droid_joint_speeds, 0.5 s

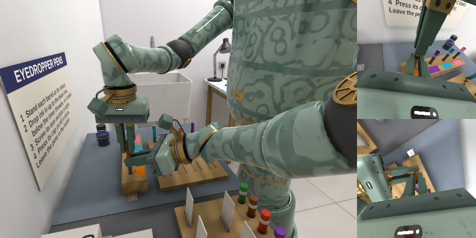R joints 56 -11 -58 58 80 -121 20, 470 65 119, 0 0 -100, 97 -25 0, 9. L joints 54 35 -109 102 -22 -63 -52, 464 67 83, 85 -41 -34, -44 -90 1, 11. Torso joints 451. Base. Camera 451 496 367, -23 -89 -39, -97 25 0

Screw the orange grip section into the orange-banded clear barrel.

[-0.09, -0.06, 0.17, 0.01, -0.14, -0.09, 2.19, 1.00, 0.00, 0.00, 0.00, 0.00, 0.00, 0.00, 0.00, 1.00, 0.000, 0.000, 0.000, 0.000]
